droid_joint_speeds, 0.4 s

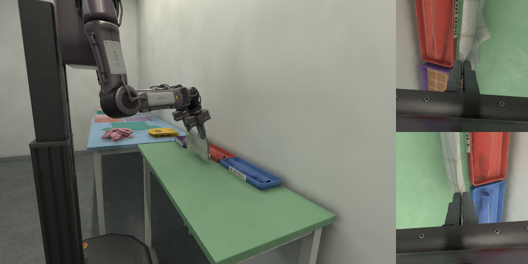R joints 6 10 -31 96 -4 -77 -53, 505 -74 142, 37 1 -93, 93 0 37, 2. L joints 4 12 -26 99 -11 -77 -51, 503 110 143, 37 0 -93, -93 0 -37, 3. Torso joints 871. Base. Camera 79 -933 365, 41 89 -21, 91 -41 3

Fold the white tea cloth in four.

[0.00, 0.00, 0.00, 0.00, 0.00, 0.00, 0.00, 0.99, 0.00, 0.00, -0.01, 0.00, 0.00, 0.00, 0.00, 0.98, 0.000, 0.000, 0.000, 0.000]
